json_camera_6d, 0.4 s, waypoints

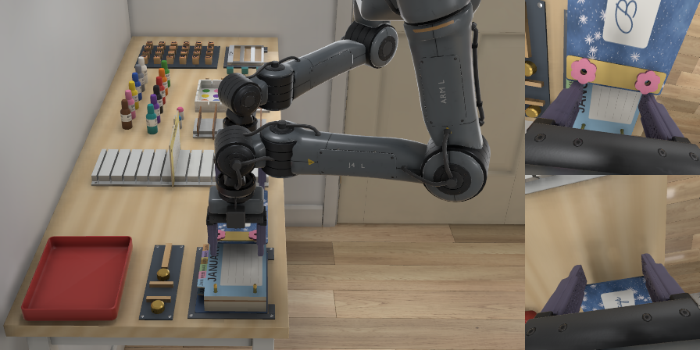R -45 23 1453, -1 86 51, 100 1 0, 75. L -47 133 1281, -1 83 56, 100 1 0, 76. Base. Camera 872, 1 -84 -54
{"right": {"position": [-0.045, 0.023, 1.453], "rotation": [0.005, -0.506, 0.862, 1.000, 0.007, -0.001], "gripper": 0.075}, "left": {"position": [-0.047, 0.133, 1.281], "rotation": [0.001, -0.560, 0.829, 1.000, 0.005, 0.002], "gripper": 0.076}, "base": [0.000, 0.000, 0.000]}

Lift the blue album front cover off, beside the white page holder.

{"right": {"position": [-0.044, -0.021, 1.520], "rotation": [0.007, -0.503, 0.864, 1.000, 0.010, -0.002], "gripper": 0.075}, "left": {"position": [-0.046, 0.086, 1.353], "rotation": [0.004, -0.568, 0.823, 1.000, 0.006, 0.000], "gripper": 0.075}, "base": [0.000, 0.000, 0.000]}
